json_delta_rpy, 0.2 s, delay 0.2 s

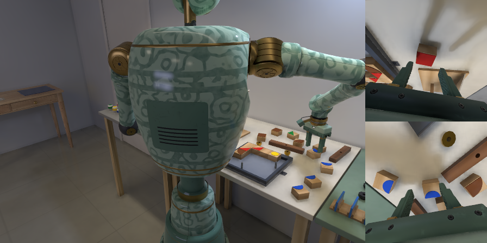R 339 -508 63, 1 -2 -100, 82 57 0, 58. L 332 -12 61, 32 -36 -88, 75 66 0, 58. Base. Camera -774 -186 628, 89 25 -38, 25 -97 -4

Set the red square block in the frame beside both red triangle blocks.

{"right": {"position": {"x": 1.3, "y": 0.0, "z": -0.8}, "rotation": {"roll": -0.1, "pitch": -0.2, "yaw": -0.5}}}
